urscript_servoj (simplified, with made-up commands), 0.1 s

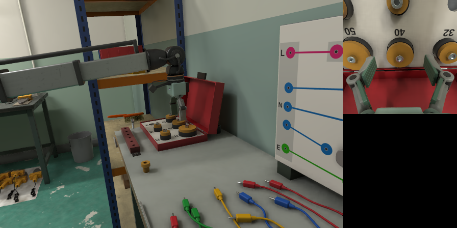R joints 3 95 201 202 0 -94 -3, 908 -52 63, 0 0 -100, 1 100 0, 82. Torso joints 524. Camera 611 -871 310, 30 92 -26, 94 -33 -8
servoj([0.0598, 1.6503, 0.201, 0.202, -0.0009, -1.6493, -0.0519])
rq_move(37)
set_torso([0.524])

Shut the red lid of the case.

servoj([0.0595, 1.7058, 0.204, 0.205, -0.0012, -1.6985, -0.0517])
